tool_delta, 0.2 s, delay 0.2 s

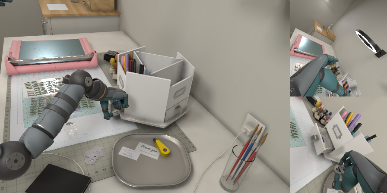R -56 509 639, 24 97 -1, 57 -13 81, 17, tips 17 24 106, 17 69 108, 6 43 68, -10 42 59, -22 41 54. L -394 147 705, 96 16 24, 26 -10 -96, 96, tips 15 12 123, 21 -106 124, 4 -106 125, -13 -107 122, -28 -104 102. Camera 619, 5 55 83, 100 -9 0

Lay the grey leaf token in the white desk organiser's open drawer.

R546519466489491471498t500501499i500497499m500500500r500500500l501500499 L500500500500500500500
